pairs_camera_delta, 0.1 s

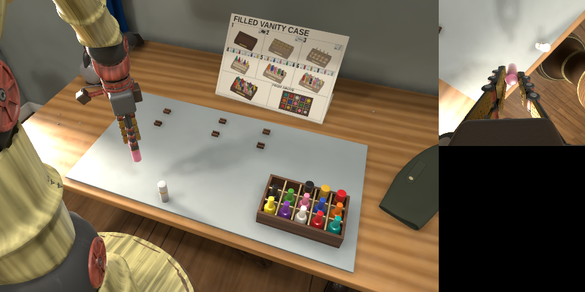R -231 -17 903, 1 69 72, 37 67 -64, 22. Base. Camera 820, -1 -69 -72

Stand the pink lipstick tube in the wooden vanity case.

position x=+59 y=+6 z=-6 rotation rx=+0.1 ry=-3.9 rz=-4.8 grip=-22 | base forward=+0 left=+0 turn_left=+0.0
